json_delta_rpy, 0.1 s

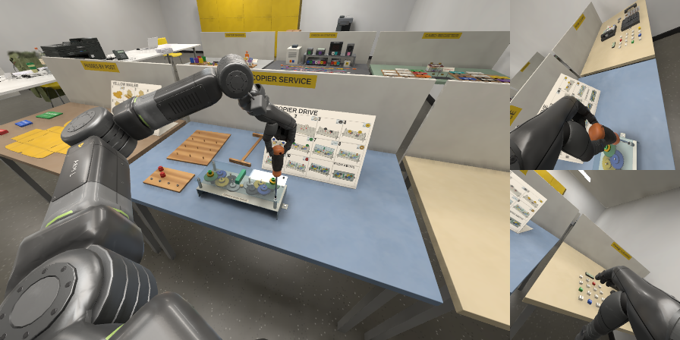R 406 -411 223, 42 2 -91, 91 5 42, 96, tips 15 -12 123, 21 106 124, 4 106 125, -13 107 122, -28 104 102. L 463 265 292, 0 0 -100, -81 58 1, 12, tips 16 -26 124, 16 -61 125, 7 -45 62, -11 -43 56, -22 -42 51. Base. Head 37 38. Camera 82 52 586, 60 47 -64, 60 -80 -3

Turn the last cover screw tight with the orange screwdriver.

{"left": {"position": {"x": -0.7, "y": 1.1, "z": -0.8}, "rotation": {"roll": 0.0, "pitch": 0.0, "yaw": 11.1}, "grip": 0.00}}
